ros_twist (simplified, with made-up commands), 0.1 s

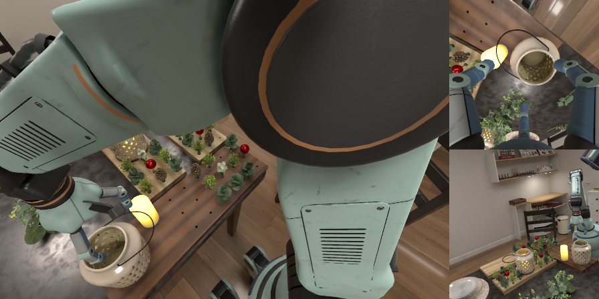R 326 249 242, 2 -1 -100, -12 99 -2, 110, tips 0 -63 146, 55 31 147, -54 31 147. Base. Head -42 50. Camera 34 159 676, 48 -43 -76, -67 -74 0

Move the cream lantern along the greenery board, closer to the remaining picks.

twist: {linear: {x: -0.033, y: 0.064, z: -0.026}, angular: {x: -0.04, y: 0.03, z: -0.07}}
gripper: {position: 0.110}
thumb: {thumb_x: 0.000, thumb_y: 0.000, thumb_z: 0.000}
index: {index_x: 0.000, index_y: 0.000, index_z: 0.000}
middle: {middle_x: 0.000, middle_y: 0.000, middle_z: 0.000}
cmd_vel: {linear: {x: 0.000, y: 0.000}, angular: {z: 0.00}}
head: {pan: 0.00, tilt: 0.00}
